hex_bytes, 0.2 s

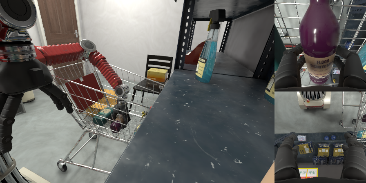R -230 203 261, -1 100 0, 38 0 92, 126, tips 18 -74 147, 18 74 147, -18 74 147, -18 -74 147. L -95 556 705, -6 99 -16, 93 0 -36, 39, tips 18 27 144, 18 -28 145, -18 -30 145, -18 29 145. Camera 1067, 1 41 91, 100 -3 0

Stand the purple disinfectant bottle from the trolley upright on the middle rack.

8008008008008008000008008008008008008008008008008008008007FE8007F3800800800CEF800800800800800800800800800800800800
